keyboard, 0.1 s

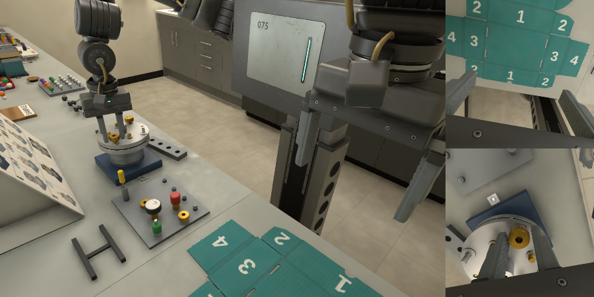R -281 376 647, 0 100 0, -87 0 -49, 31. L 147 193 248, 0 100 0, -65 0 76, 110. Base. Camera 517, 1 53 85, 100 -3 0

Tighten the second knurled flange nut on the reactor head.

R> q12
